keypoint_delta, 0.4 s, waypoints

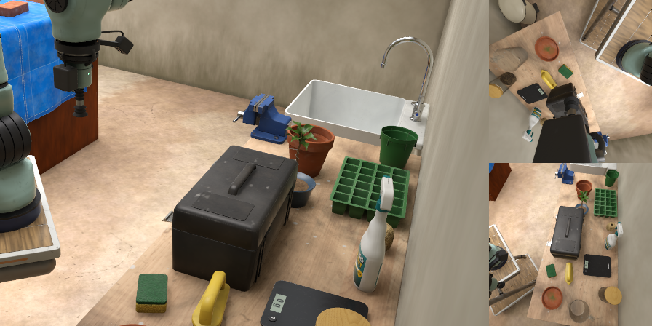R -235 375 873, 1 100 1, -89 1 45, 40. Camera 841, 5 45 89, 99 -11 0

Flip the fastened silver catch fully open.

R510503510505499504501501494
